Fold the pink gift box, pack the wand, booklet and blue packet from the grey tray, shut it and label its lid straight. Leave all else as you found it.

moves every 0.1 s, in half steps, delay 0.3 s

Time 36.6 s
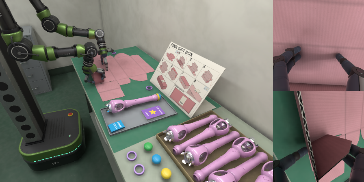C536 R433653488533593518587463533048t500467630i512535631m488531631e352582451 L435657551500600501536501407092t500555646i512446647m488446647e347577558

R483496522t500514492i500490496m500491496
R486494519t500513496i500489498m500490498
R486494517t500509499i500490498
R487494515t500508500i500489498m500493500 Li500500501
R489496513t500509499i500490497m500494500
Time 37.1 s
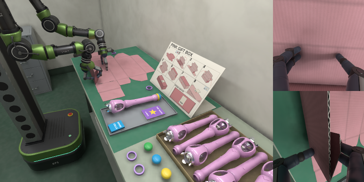C536 R429652493534593514586463536017t500484622i512519626m488517625e351582451 L435657551500600501536501407092t500555646i512446646m488445646e347577558

R491496510t500505501i500493499
R491496510t500505501m500495500
R491498510t500504501i500493498
Rt500502502i500495499m500497500 Lm500511502
Rt500500502i500497499m500499499 Lt500497501
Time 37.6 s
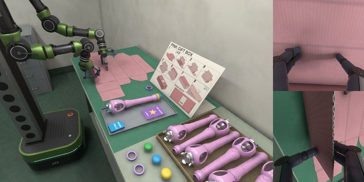C536 R427651495534593514586463536004t500490624i512512628m488510626e349582450 L435657551501600501536501407092t500555646i512445646m488445646e347577558

Rt500498503i500498500
Ri500499500m500500499 Lt500498500
Rt500498502m500501501 Li500501500
R499502504t500498501i500500499m500502501 Lm500512501
Ri500501500m500502502 Lm500511502
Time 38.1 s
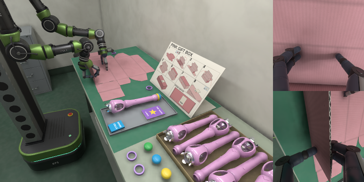C536 R426651495534593515586463536005t500488628i512512630m488510628e349582450 L435657551501600501536501407092t500555646i512445647m488445647e347577558

Rm500503502 Lt500497501
R500478500501500498500m500501501
R497436501502500492500t500501500i500499500m500499499
R502396501507496483500t500499500i500501500m500500499
R511376499515488471500t500497500i500503500m500502499
